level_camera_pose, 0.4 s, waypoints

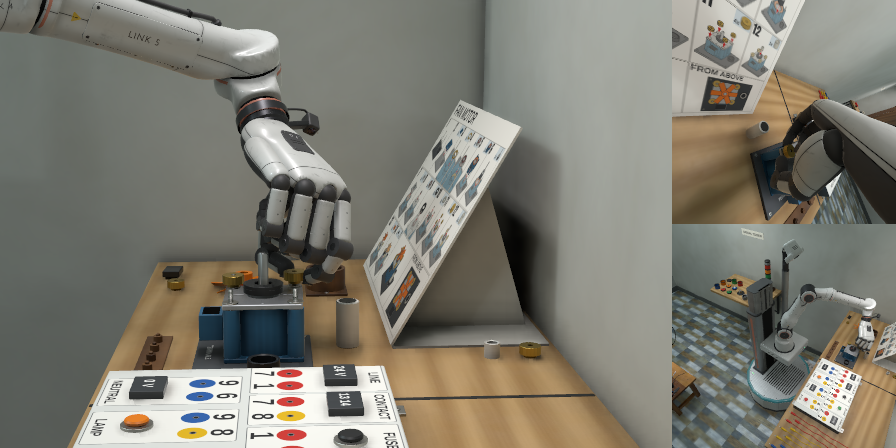R -53 309 1239, -18 97 -18, 69 -1 -73, 9, tips 25 46 154, 25 91 158, 9 61 105, -14 57 93, -30 56 84. Base. Camera 390, 0 19 98, 100 0 0
R487577560482597482569499427009t500500500i500500500m500500500r500500500l500500500 B500500500

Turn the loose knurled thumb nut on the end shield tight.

R488577554482597482568500427008t500499501i499496498m500500499l500500501
